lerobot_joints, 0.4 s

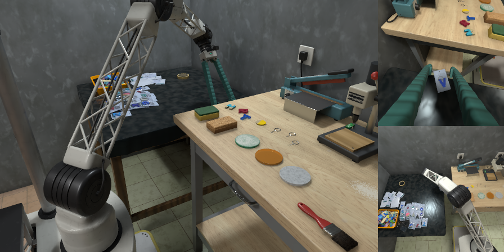R joints -38 43 74 -28 83 131, 866 385 803, 5 -54 -84, -100 -9 0, 84. Torso joints 232. Camera 70 -760 1421, 40 79 -47, 89 -46 -2
{"j1.pos": -37.7, "j2.pos": 42.8, "j3.pos": 74.4, "j4.pos": -27.6, "j5.pos": 83.0, "j6.pos": 131.1, "grip.pos": 44, "t1.pos": 232.4}

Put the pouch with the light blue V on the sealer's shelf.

{"j1.pos": -37.7, "j2.pos": 43.1, "j3.pos": 74.5, "j4.pos": -27.5, "j5.pos": 82.9, "j6.pos": 131.9, "grip.pos": 45, "t1.pos": 232.4}
